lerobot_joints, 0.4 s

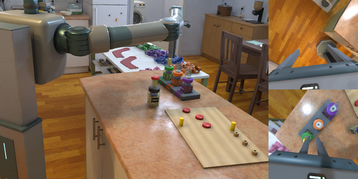R joints 97 47 -90 64 -88 97 116, 717 -467 200, 0 -1 -100, -99 16 -1, 28. L joints -27 130 40 123 123 -77 52, 458 313 305, 0 0 -100, 0 -100 0, 128. Torso joints 763. Base. Camera -928 -935 668, 85 36 -39, 41 -91 5
{"right_j1.pos": 97.5, "right_j2.pos": 47.4, "right_j3.pos": -90.2, "right_j4.pos": 64.3, "right_j5.pos": -88.2, "right_j6.pos": 96.6, "right_j7.pos": 116.1, "right_grip.pos": 22, "left_j1.pos": -27.3, "left_j2.pos": 129.6, "left_j3.pos": 40.5, "left_j4.pos": 122.7, "left_j5.pos": 122.8, "left_j6.pos": -76.8, "left_j7.pos": 51.8, "left_grip.pos": 100, "t1.pos": 763.4, "forward.pos": 0.0, "left.pos": 0.0, "turn_left.pos": 0.0}

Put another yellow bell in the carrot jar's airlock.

{"right_j1.pos": 98.6, "right_j2.pos": 63.9, "right_j3.pos": -90.7, "right_j4.pos": 85.5, "right_j5.pos": -86.6, "right_j6.pos": 97.3, "right_j7.pos": 120.8, "right_grip.pos": 31, "left_j1.pos": -27.2, "left_j2.pos": 129.7, "left_j3.pos": 40.6, "left_j4.pos": 122.4, "left_j5.pos": 123.0, "left_j6.pos": -77.0, "left_j7.pos": 51.6, "left_grip.pos": 100, "t1.pos": 761.4, "forward.pos": 0.0, "left.pos": 0.0, "turn_left.pos": 0.0}
